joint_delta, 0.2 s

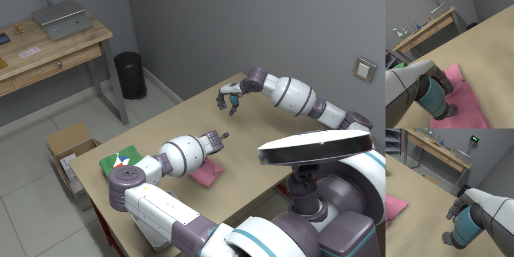R joints 68 55 -30 105 54 -73 29, 779 -355 168, 3 10 -99, 100 6 4, 35, tips 22 30 153, 30 86 154, 6 86 155. L joints 113 15 -108 99 44 -77 105, 730 -113 26, 1 -1 -100, -99 -16 -1, 35, tips 21 -29 154, 30 -85 154, 6 -84 155. Torso joints 438. Base. Camera -140 536 1307, 57 -42 -70, -63 -77 -5

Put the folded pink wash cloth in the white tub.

Rt500500500i500500500m500500500 L499500499499499501500492t500495500i500504500m500505500
